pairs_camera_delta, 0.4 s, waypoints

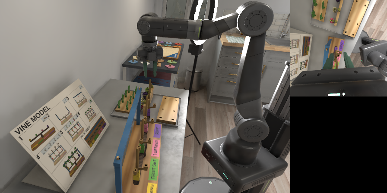R 24 -105 894, 3 87 49, 98 -11 14, 32. Base. Camera 692, 4 -86 -51

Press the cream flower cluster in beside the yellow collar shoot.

position x=-2 y=+15 z=+81 rotation rx=+1.4 ry=+33.7 rz=+12.7 | base forward=+0 left=+0 turn_left=+0.0
